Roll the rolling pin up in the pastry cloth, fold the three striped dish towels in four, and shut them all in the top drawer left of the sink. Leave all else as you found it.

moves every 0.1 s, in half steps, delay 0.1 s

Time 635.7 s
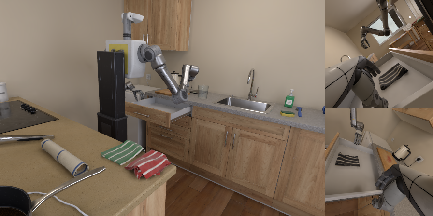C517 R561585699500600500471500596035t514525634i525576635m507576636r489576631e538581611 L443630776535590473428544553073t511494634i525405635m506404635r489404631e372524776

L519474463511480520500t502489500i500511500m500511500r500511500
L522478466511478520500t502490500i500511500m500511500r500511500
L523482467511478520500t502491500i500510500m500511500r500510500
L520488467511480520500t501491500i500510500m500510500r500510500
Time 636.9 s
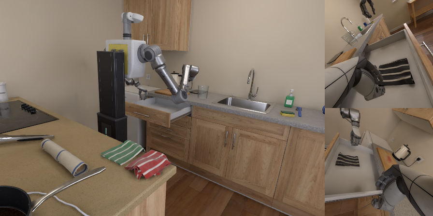C517 R561585699499600500471500596035t514525634i525576635m507576636r489576631e538581611 L455624758499600497401499511014t516465634i525435635m506435635r489434631e358525771

L518502476503474515500t500497500i500501500m500501500
L518504476501474517500t500502501i501498501m500499500
L517504475501474517500
L515504476501474517500m500499500
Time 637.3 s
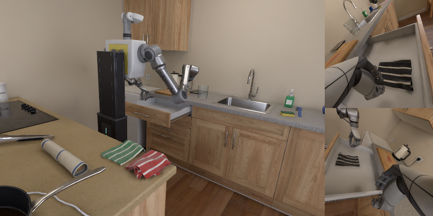C517 R561585699500600500471500596035t514525634i525576635m507576636r489576631e538581611 L458625753488599496401487491010t516462634i525436635m506436635r489434631e362533770

L514504478500474516500
L512506476500472513500
L511508475499472510500
L507510474498470509500
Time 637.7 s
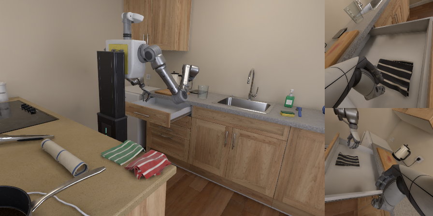C517 R561585699500600500471500596035t514525634i525576635m507576636r489576631e538581611 L461626749478597492407476471012t516464634i525435636m506435635r489434631e368540769

L505514473496470507500
L505518473496470507500e525532490
L505522473496470507500
L504524474496470507500
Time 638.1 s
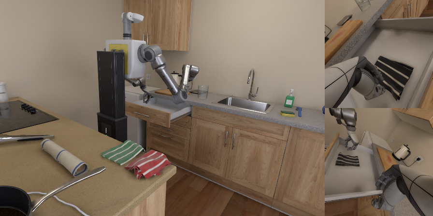C517 R561585699500600500471500596035t514525634i525576635m507576636r489576631e538581611 L462629743475595484418470452012t516464634i525435636m506435635r489434631e373548767

L501528474496470507500
L498532477496472507500
L497540482498472506500
L497556485500476503500
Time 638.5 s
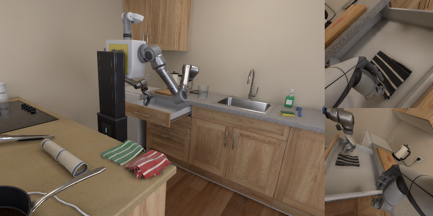C517 R561585699499600500471500596035t514525634i525576635m507576636r489576631e538581611 L463636738474593475432464436012t516464634i525435636m506435635r489434631e376556762

L498566487500480500500
L497546492500488500500e506526481
hold
hold
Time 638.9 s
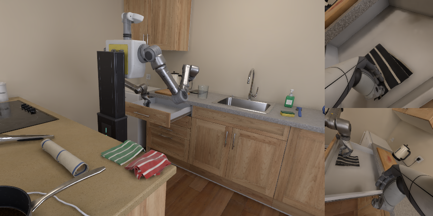C517 R561585699499600500471500596035t514525634i525576635m507576636r489576631e538581611 L463647735476593470443462427012t516464634i525435636m506435635r489434631e378564756

hold
hold
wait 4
L497506500
L497514500
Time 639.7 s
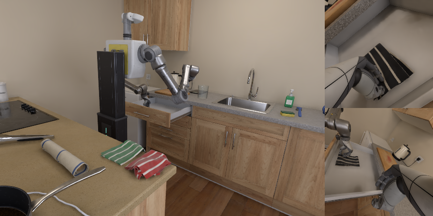C517 R561585699499600500471500596035t514525634i525576635m507576636r489576631e538581611 L462647735477593471443462427012t516464634i525435636m506435635r489434631e378564756

L498516499
L498516499
L498516499
L500514497
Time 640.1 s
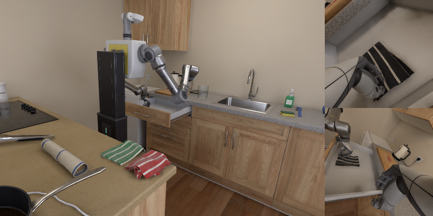C517 R561585699499600500471500596035t514525634i525576635m507576636r489576631e538581611 L462651735477593471443462427012t516464634i525435636m506435635r489434631e378565755

L500508497
L498502499
Li500498500
hold
Li499497500m500498501
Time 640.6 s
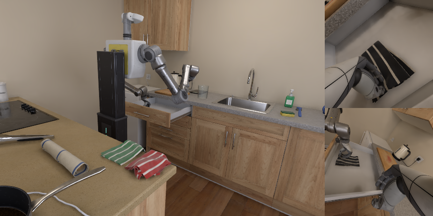C517 R561585699499600500471500596035t514525634i525576635m507576636r489576631e538581611 L462653735477593471443463427011t516464634i525437635m506436635r489434631e378566754

L501500496
L505500494i500497501
L509500492
L509500492i501497501m500497501
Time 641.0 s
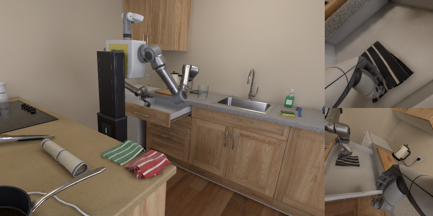C517 R561585699499600500471500596035t514525634i525576635m507576636r489576631e538581611 L463653735477593471443463427012t516464634i524436635m506436635r489434631e379567754

L509502492
L509502492i501497501m501497501
L509500492
L509500492m501497502
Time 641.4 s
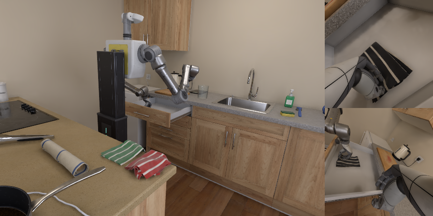C517 R561585699499600500471500596035t514525634i525576635m507576636r489576631e538581611 L466653733477593471443463427012t516464634i525436635m507435635r489434631e381568753

L508502494m500497502
L508502494i500497501
L509502492
L509502492i501496502
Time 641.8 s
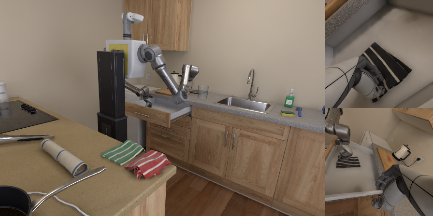C517 R561585699499600500471500596035t514525634i525576635m507576636r489576631e538581611 L468653732477593471443463427012t516464634i525435635m507436635r489434631e383569753

L505502494m500496502
L501502496
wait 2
Li501495501
L497498497e503494505
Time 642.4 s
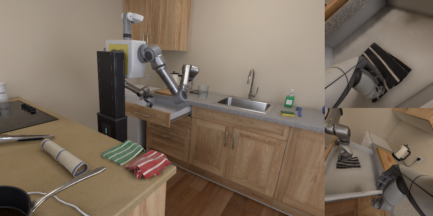C517 R561585699499600500471500596035t514525634i525576635m507576636r489576631e538581611 L469653732477593471443463427012t516464634i525436636m506435636r489434631e384569752

L497478497m500496501e502486513
L498458499
L499446502501500498500i500501499m500500499
L500444503503500497500i499503499m500503499
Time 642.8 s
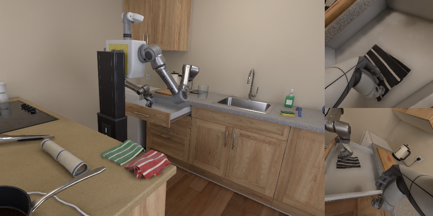C517 R561586699499600500471500596035t514525634i525576635m507576636r489576631e538581611 L469647731477593471443463427016t516464634i526431637m506432637r489434631e384567754

L499446510503500497500i499503499
L500450518504500498500
L500452524504500498500e498470524
L499452528504500498500
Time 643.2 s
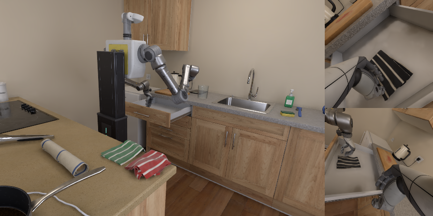C517 R561585699499600500471500596035t514525634i525576635m507576636r489576631e538581611 L469636734479594474442466426013t516464634i525434636m506435636r489434631e382563758

L501450533503500497500
L500452534503500497500
L500452534504500498500
L498452536505500497500
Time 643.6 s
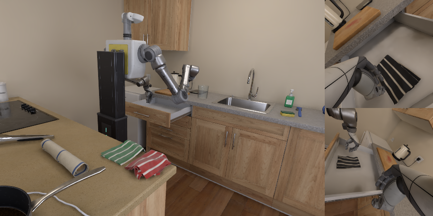C517 R561585699499600500471500596035t514525634i525576635m507576636r489576631e538581611 L470626742481595476442469425013t516464634i525434635m506435636r489434631e380556762

L497454534
L497454531503500497500e492464522
L495452530505500497500e493462520
L494454529505500497500
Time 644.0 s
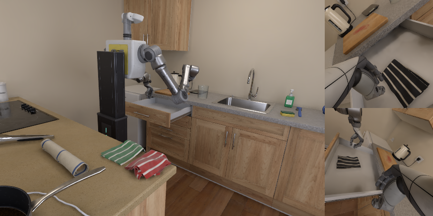C517 R561586699499600500471500596035t514525634i525576635m507576636r489576631e538581611 L469616749484596479441473424013t516464634i525434635m506435636r489434631e378549767

L494454529505500497500
L494454529
L492454530503500497500
L491454532505500497500
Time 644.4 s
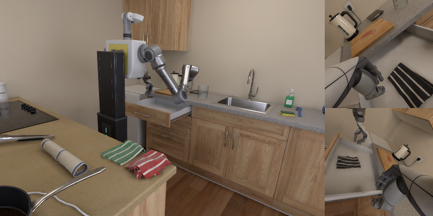C517 R561585699499600500471500596035t514525634i525576635m507576636r489576631e538581611 L469606756486597482440477423013t516464634i525434635m506435636r489434631e375542770

L488456532505500497500
L488456532504500498500
L488456532503500497500
L488458529504500495500
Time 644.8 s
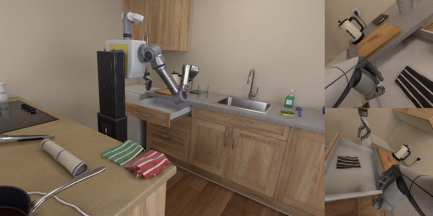C517 R561585699499600500471500596035t514525634i525576635m507576636r489576631e538581611 L467597764488598485440481422013t516464634i525434635m506435636r489434631e371535772

L491472519e489474506
hold
hold
hold
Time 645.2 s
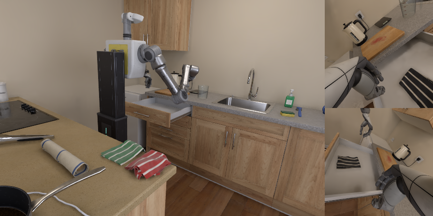C517 R561585699499600500471500596035t514525634i525576635m507576636r489576631e538581611 L465592767490599486440483422013t516464634i525434635m506435636r489434631e367530773

hold
B502498497
B505496491
B508492483
B511489476
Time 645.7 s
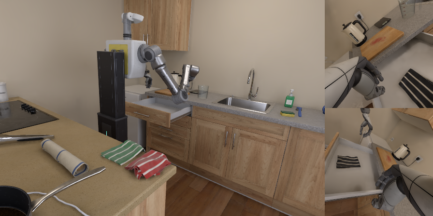C517 R562585698500600500472500596035t514525634i525576635m507576636r489576631e539581610 L468592767490599486439483423013t516464634i525434635m506435636r489434631e370530774

B514485470
B518482464
B521479457
B523476451
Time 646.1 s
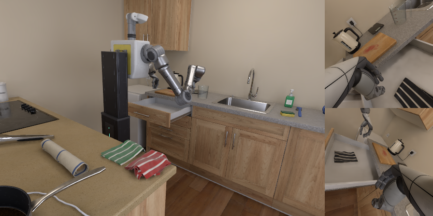C517 R576585686500600500480500598035t514525634i525576635m507576636r489576631e545581601 L488592763488599487432483428013t516464634i525434635m506435636r489434631e392530779

B525473445
B528470440
B530468435
B532465431
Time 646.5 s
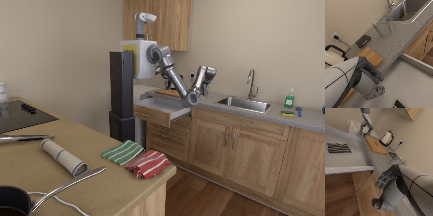C517 R599585662500600500496500600035t514525634i525576635m507576636r489576631e554581583 L524592753487599489422483440013t516464634i525434635m506435636r489434631e431530783

B533463427
B535462423
B536461421
B537459418
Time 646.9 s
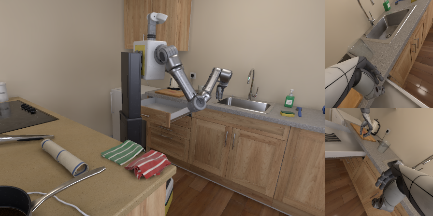C517 R622585625499600500518500598035t514525634i525576635m507576636r489576631e562581556 L569593729484598492411483459013t516464634i525434635m506435636r489434631e485530779

B538457416
B539457415
B539456414
B539457415
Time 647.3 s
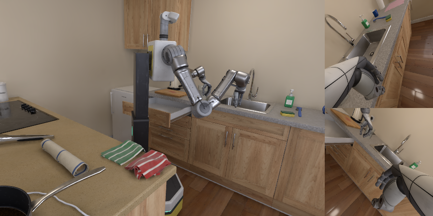C517 R639585576500600500542500591035t514525634i525576635m507576636r489576631e563581525 L613592691483598497403483482013t516464634i525434635m506435636r489434631e544530760

B539457415
B538458416
B537458417
B536459420
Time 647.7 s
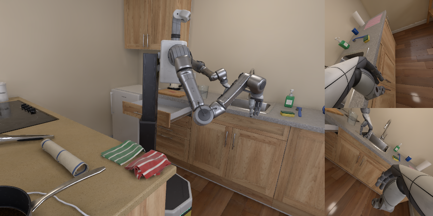C517 R643585524500600500563500577035t514525634i525576635m507576636r489576631e557581494 L647593641483598501402483507013t516464634i525434635m506435636r489434631e597530726

B535461422
B534463426
B533465429
B531467434
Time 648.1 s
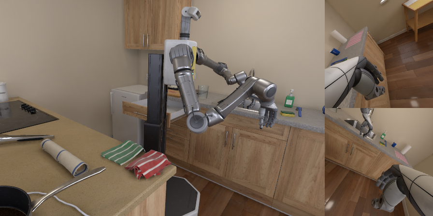C517 R635586477500600501580500561035t514525634i525576635m507576636r489576631e544581468 L666592590483598505406483529013t516464634i525434635m506435636r489434631e637530684

B528470439
B526472444
B524475449
B521478455
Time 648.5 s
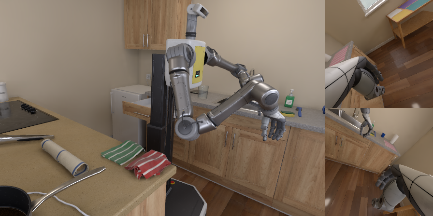C517 R621586441500600501589500545035t514525634i525576635m507576636r489576631e530582449 L672592547485598508413483546013t516464634i525434635m506435636r489434631e661530644

B518481462
B515484468
B512488475
B509492482
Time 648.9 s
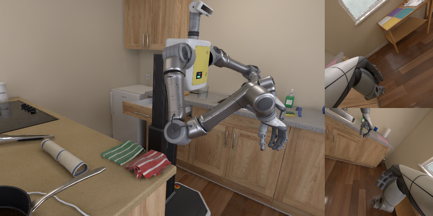C517 R608586420500600501594500534035t514525634i525576635m507576636r489576631e519581439 L671592518486598510419483556013t516464634i525434635m506435636r489434631e673530617

B506495488
hold
B500500496
B499502491
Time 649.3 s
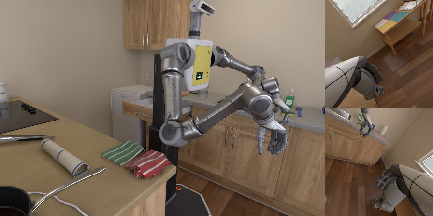C517 R604586414500600501595500530035t514525634i525576635m507576636r489576631e515581436 L671592510486598511421483559013t516464634i525434635m506435636r489434631e676530608

B498503484
B497505477
B497506470
B497508463
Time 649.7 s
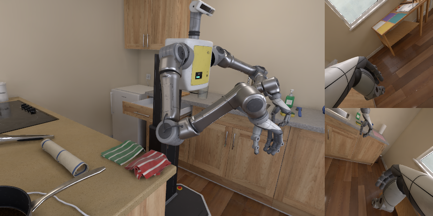C517 R598585412500600500597500526035t514525634i525576635m507576636r489576631e510581438 L669592505487599511424483563013t516464634i525434635m506435636r489434631e678530603

B496509457
B495510451
B495511446
B495512441
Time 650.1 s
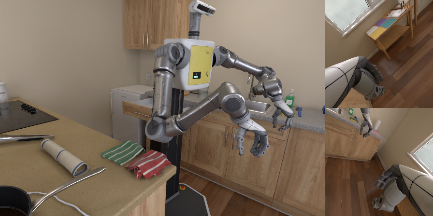C517 R581586409500600501599500514035t514525634i525576635m507576636r489576631e498581446 L664592493488599512433483572013t516464634i525434635m506435636r489434631e685530588

B495513435
B494514431
B494515427
B493516423
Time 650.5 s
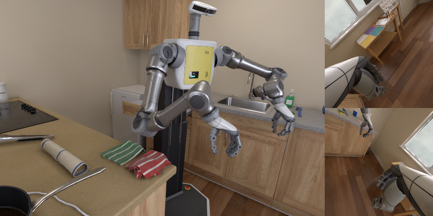C517 R556586409500600501600500495035t514525634i525576635m507576636r489576631e481581460 L652592475491598515447483583013t516464634i525434635m506435636r489434631e691530565

B493516420
B493517418
B493517416
B493518415
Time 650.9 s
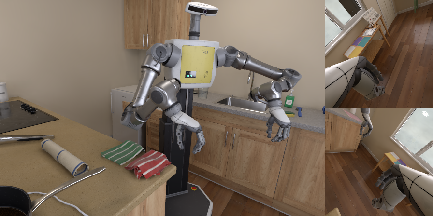C517 R524585415500600500596500471035t514525634i525576635m507576636r489576631e463581483 L634592457494599516468483593013t516464634i525434635m506435636r489434631e693530535

B493518415
B493518414
B493517415
B493517416
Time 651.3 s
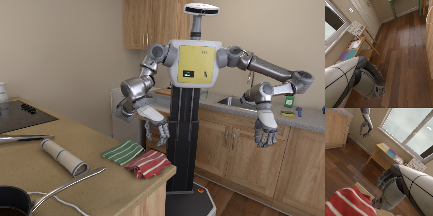C517 R493585429500600500585500448035t514525634i525576635m507576636r489576631e451581511 L610592442499598517493483598013t516464634i525434635m506435636r489434631e687530503

B493517418
B494517419
B494516422
B494515426
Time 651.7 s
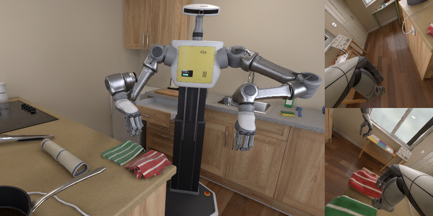C517 R467585451501600500570500429035t514525634i525576635m507576636r489576631e447581540 L583592434503599517518483597013t516464634i525434635m506435636r489434631e673530474

B494514430
B494513434
B494512438
B495512443
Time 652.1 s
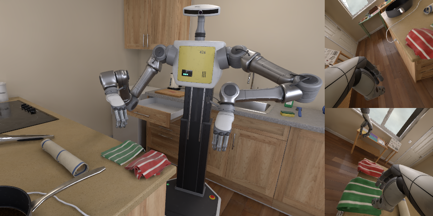C517 R450585474501600500553500415035t514525634i525576635m507576636r489576631e449581565 L560592433507598516538483591013t516464634i525434635m506435636r489434631e656530453

B496511449
B496509455
B496508461
B497507467
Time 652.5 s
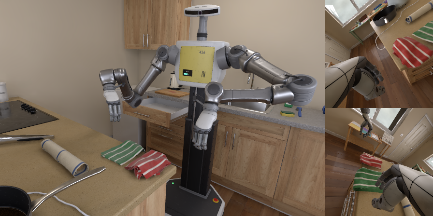C517 R440585492501600500540500408035t514525634i525576635m507576636r489576631e453581583 L543592435509599515551483584013t516464634i525434635m506435636r489434631e640530440

B498505474
B498503481
B499502488
hold
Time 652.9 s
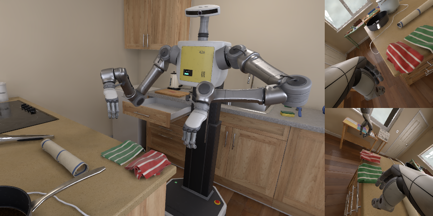C517 R437585503501600500532500405035t514525634i525576635m507576636r489576631e457581592 L534592437510599514558483580013t516464634i525434635m506435636r489434631e632530434

hold
hold
hold
hold
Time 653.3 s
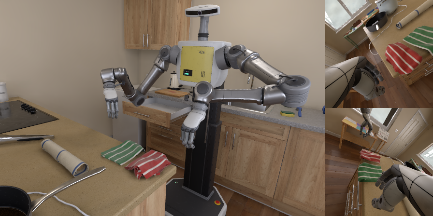C517 R436586504501600500531500405035t514525634i525576635m507576636r489576631e457581593 L533592438510599514559483579013t516464634i525434635m506435636r489434631e631530434

R506494484497512500500t500497500i500503500m500503500r500503500 L503496500500502500500
R513488466497526500500t499494500i500506500m500506500r500506500 L504496498499504502500
R519488456494532500500t499491500i500509500m500509500r500509500 L507496498499506502500
R522490456494532500500 L508496497499506502500
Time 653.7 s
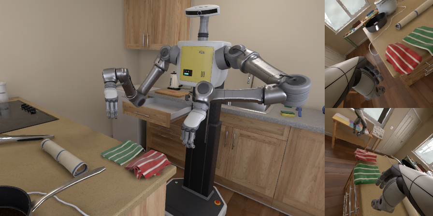C517 R438584499501600499519499402043t514521634i525581635m507580636r489581631e459582590 L533592437510599513560483578013t516464634i525434635m506435636r489434631e632530434

R525492458496530502500 L510494495499506502500
R527492460496530502500 L510494495
R531494461494530500500 L508494497499504502500
R534496461494530500500 L510494495499506502500
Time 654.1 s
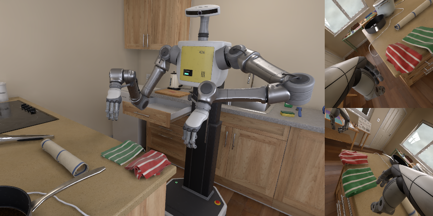C517 R443583489500600495496495400054t513516634i525586635m507586636r489586631e465585582 L535591436510599512563484576013t516464634i525434635m506435636r489434631e634528434

R538498462496530502500 L511494494497506500500
R541498464496530502500e536510470 L511494494497506500500
R546498465492528503500e527508484 L511492494499506502500
R549500468488526505500e520508496 L512492492497506503500
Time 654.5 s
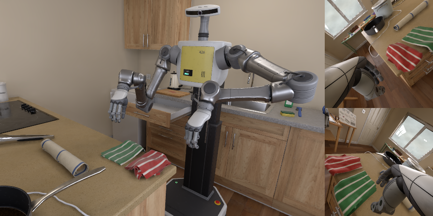C517 R451582481498600492474492404054t513516634i525586635m507586636r489586631e474588575 L537590434510599510567486573013t516464634i525434635m506435636r489434631e637526435

R553504469483524507500e521510503 L512492492497506503500
R558506466481522510500e523510504 L513492491497508503500
R564510463480522511500e519508503 L516492487497508503500
R567512465480522511500e510504501 L516492487497508503500
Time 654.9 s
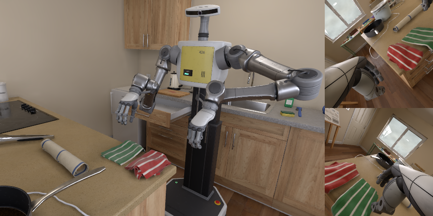C517 R462583472489598481458479412054t513516634i525586635m507586636r489586631e479590575 L540589431508599508571489569013t516464634i525434635m506435636r489434631e642523435

R567514465481522510500e507500495 L517492486496508505500
R566516467479520509500e503498487 L517492486496508505500
R563518470478518510500e499496486 L517494486497508503500
R561518476478514513500e492494485 L516492487497508503500
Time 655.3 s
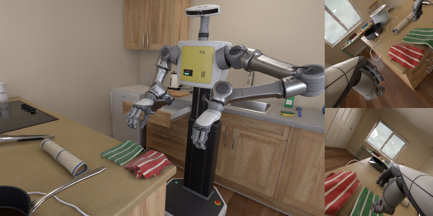C517 R476586464478593470447463424054t513516634i525586635m507586636r489586631e481591574 L544588427506600505575492565013t516464634i525434635m506435636r489434631e647520437

R564522484477508514500e484492488 L517490486496510505500
R571528495476502516500e494498500 L517490486496512505500
R574530503474498517500e518508510 L516490485497512503500
R577534511474498517500e534516516 L517490483497512503500
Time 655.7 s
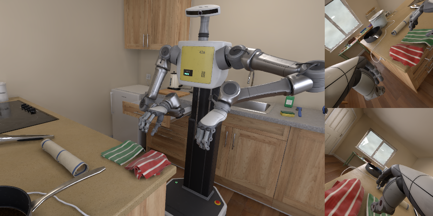C517 R490591459465583456449444435054t513516634i525586635m507586636r489586631e480590572 L547586424503600503581496559013t516464634i525434635m506435636r489434631e652515439

R575540514476498519500e535516514 L517492483496512505500
R569546518477500517500e532512512 L516494482496512505500
R560552520476500516500e525508508 L515494479497514503500
R551556520474498517500 L515496476499516502500
